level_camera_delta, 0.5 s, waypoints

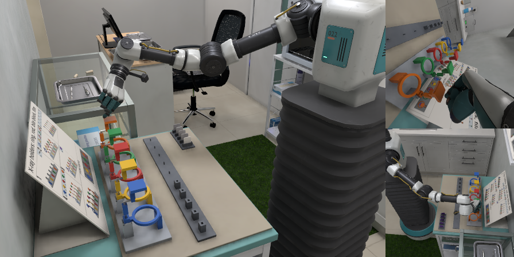R -310 492 1011, -57 79 -23, 38 0 -93, 0, tips 21 44 81, 17 48 124, 6 44 74, -10 41 66, -22 39 60. Base. Camera 686, 0 48 88, 100 1 0

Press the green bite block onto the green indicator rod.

R502494499t501501501i500499499m501500500r500500501l500500500 B500500500
